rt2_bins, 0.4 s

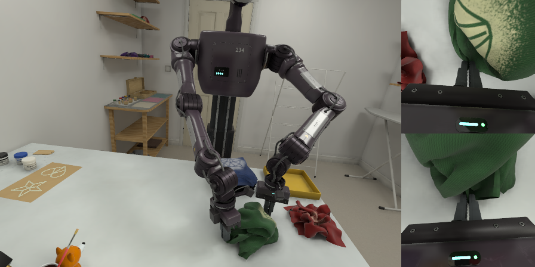R 564 26 15, -1 14 -99, 88 48 6, 4. L 438 187 18, 0 -1 -100, -18 -98 1, 3. Base. Camera 1086 -52 548, -94 -5 -34, -8 99 7

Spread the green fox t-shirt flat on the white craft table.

0 130 129 128 128 128 128 242 128 126 128 128 128 128 244 128 128 128
